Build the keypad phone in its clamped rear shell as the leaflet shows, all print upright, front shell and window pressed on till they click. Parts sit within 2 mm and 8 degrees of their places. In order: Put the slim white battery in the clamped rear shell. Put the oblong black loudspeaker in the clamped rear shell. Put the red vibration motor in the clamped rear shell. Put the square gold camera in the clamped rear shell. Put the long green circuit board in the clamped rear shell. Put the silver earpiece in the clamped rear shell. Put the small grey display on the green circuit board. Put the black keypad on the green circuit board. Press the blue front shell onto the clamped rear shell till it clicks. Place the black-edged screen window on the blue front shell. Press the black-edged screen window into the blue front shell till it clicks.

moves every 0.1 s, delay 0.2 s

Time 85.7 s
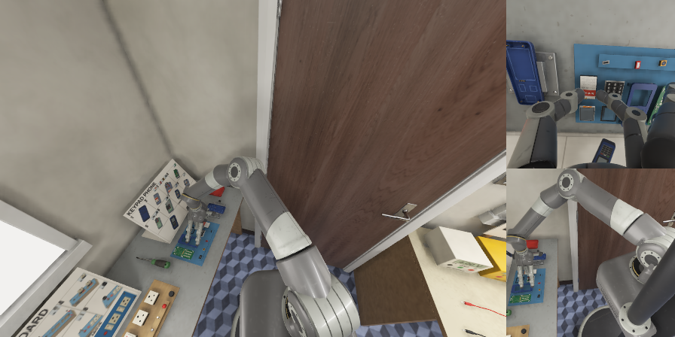C545 R426740370500600500474500403019t500477676i530625657m500520678r470625657e495604346

hold
hold
Rt500501500
hold
Rt500505500m500495500
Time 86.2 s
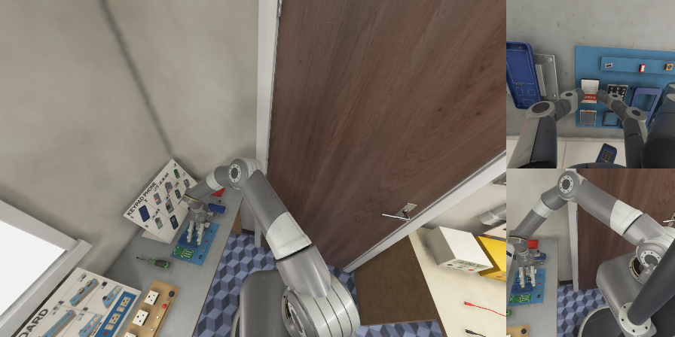C545 R426742371500600500475500403019t500478676i530625657m500520678r470625657e495605347

Rt500506500
Rm500494500
Rt500506500m500494500
Rt500506500m500499500
Rt500503499i500499501m500495498r500499501
Rt500505497i500494505m500491496r500494505
Ri500493506r500493506
